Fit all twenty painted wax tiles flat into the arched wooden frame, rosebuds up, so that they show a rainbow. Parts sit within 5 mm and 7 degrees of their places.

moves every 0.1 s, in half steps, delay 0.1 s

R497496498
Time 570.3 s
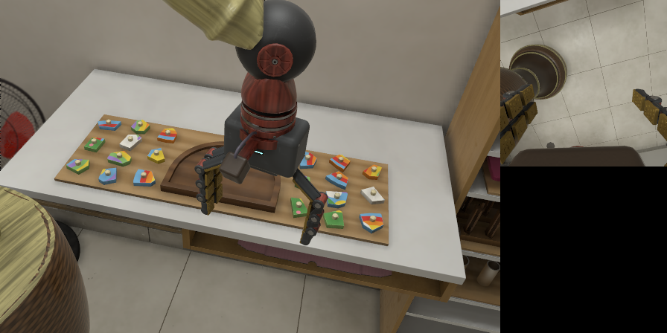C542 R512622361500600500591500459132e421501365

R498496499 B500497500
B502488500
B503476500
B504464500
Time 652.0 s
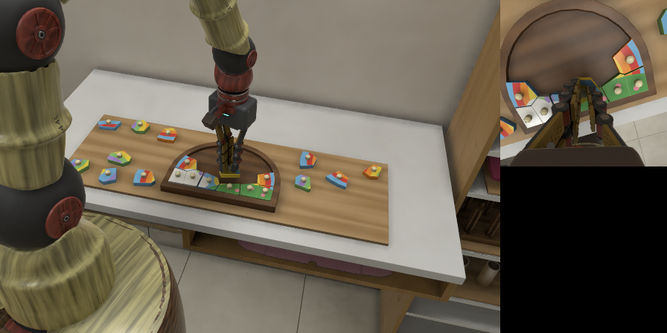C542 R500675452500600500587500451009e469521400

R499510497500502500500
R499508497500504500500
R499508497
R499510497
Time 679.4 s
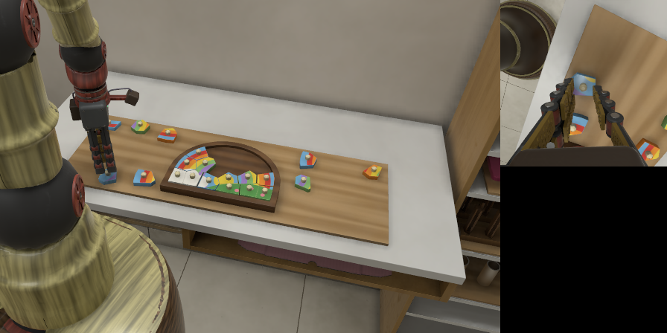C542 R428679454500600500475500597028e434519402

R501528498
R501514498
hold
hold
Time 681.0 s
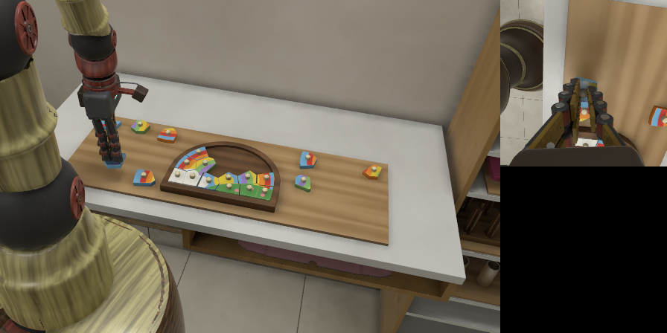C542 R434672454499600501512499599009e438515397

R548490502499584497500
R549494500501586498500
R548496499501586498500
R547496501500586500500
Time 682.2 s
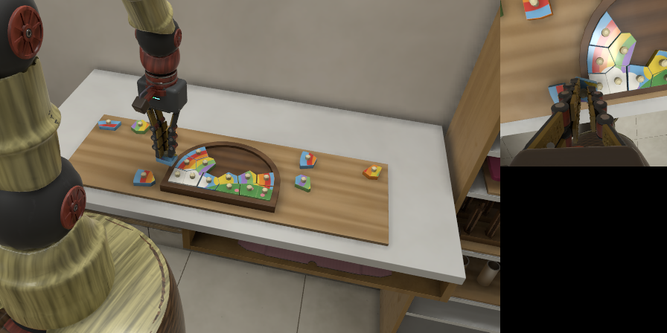C542 R465670457499600500591501458009e451516398

R548498502501584498500
R548496502501586498500
R547498501500586500500
R547500501500586500500
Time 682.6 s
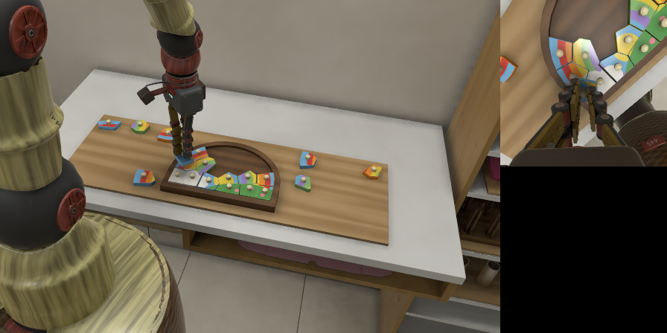C542 R475670457500600500548500412009e456517399

R548502502501586498500
R548502502499584497500
R547506501500574500500
R546510502500562500500
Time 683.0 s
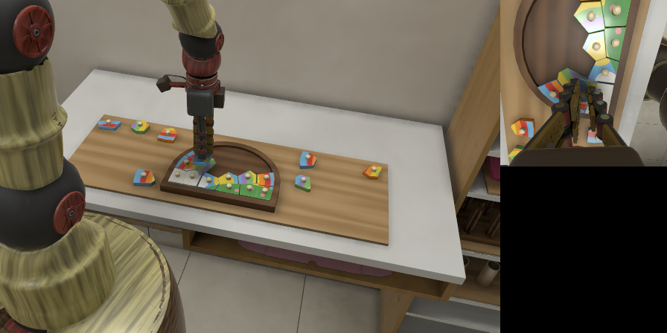C542 R485671458500600500487500401009e461518400

R540514499501548498500
R532516498501532498500
R517510499501516498500
hold
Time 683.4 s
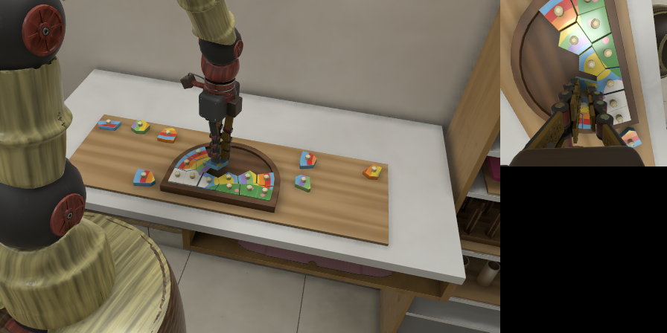C542 R493675459499600500453500412009e466521403

hold
hold
R499496497500500500500
R499498497
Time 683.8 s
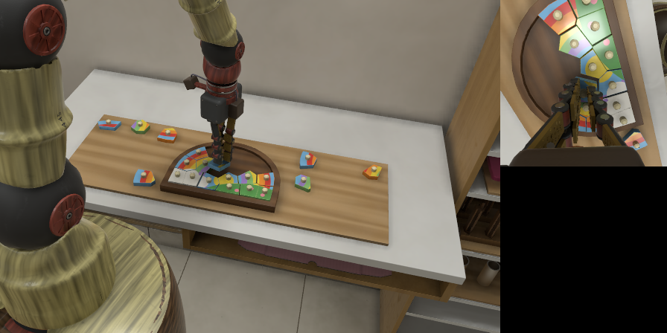C542 R494675459500600500451500413009e466522403

R501502498
R501506498500502500500
R499508497
R499510497500502500500
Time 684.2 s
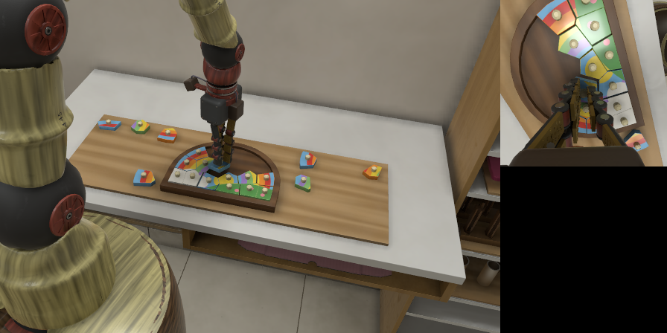C542 R494676459500600500450500413009e466522404

R499508497
R501508498
R501508498
R501510498
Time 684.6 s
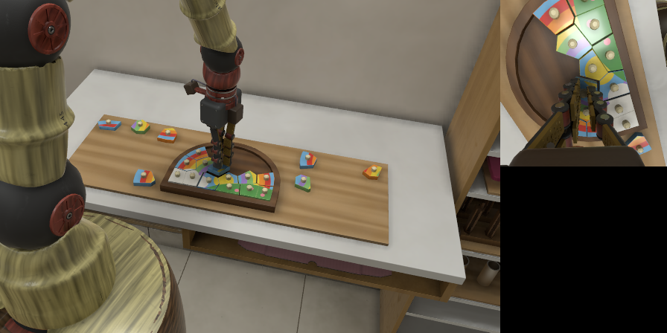C542 R494679459500600500449500414009e467523405

R499510497
R499508494
R495504492
R494500491500500500510
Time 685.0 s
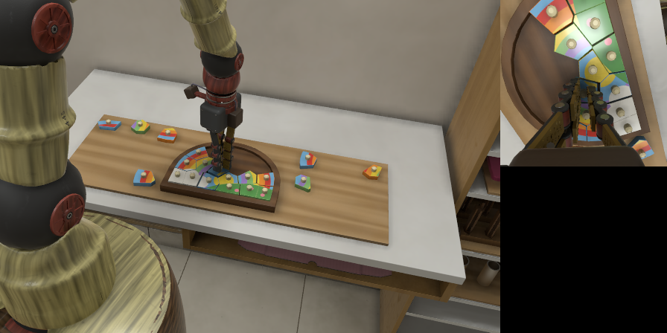C542 R494681459500600500449500414009e468525406

R495498492500500500508
hold
hold
hold
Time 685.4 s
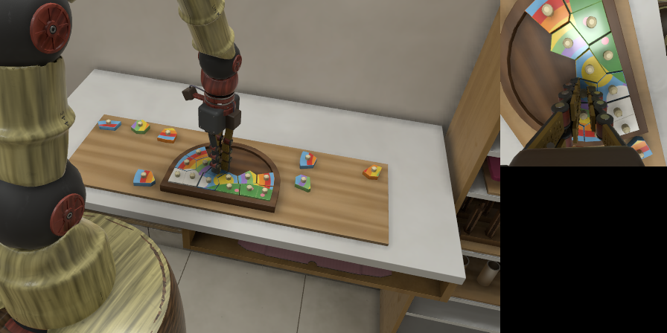C542 R493682458500600500449500414010e467525406

hold
hold
hold
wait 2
R501476498
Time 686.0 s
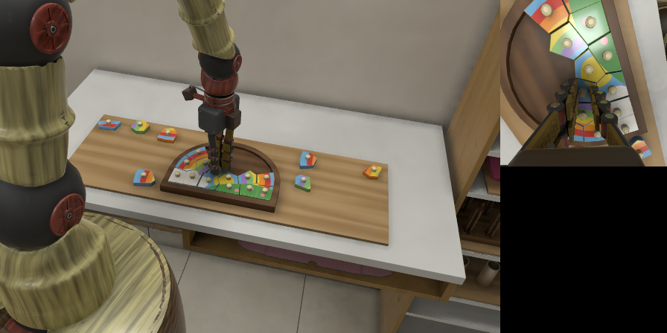C542 R493682458500600500449500414018e467525406

R496458502500500500509
R476454523
R454466544500500500500
R441480562
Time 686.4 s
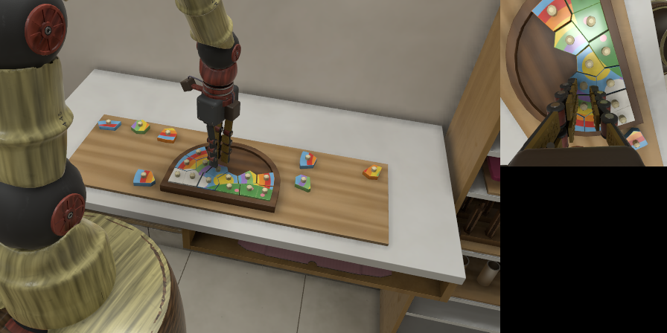C542 R491675460500600500449500414018e465522404

R435490568
R434496565
R436496566502498501500
R437498564
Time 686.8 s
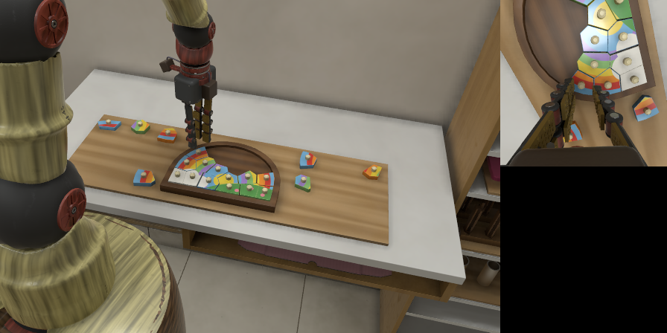C542 R478673474501600499449500414027e458523410

R437504564
R439512561
R445518555
R461520540502498501500
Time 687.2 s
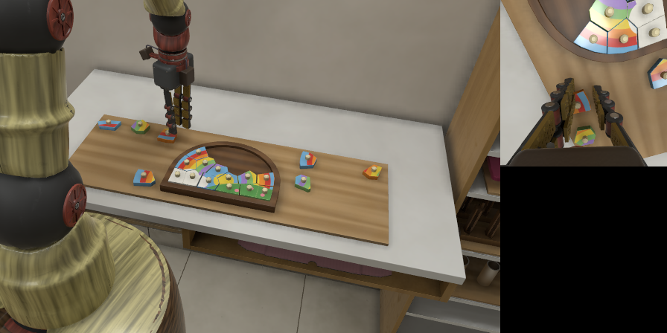C542 R464675488501600499450500413027e452528419

R478520524
R490512508
hold
hold
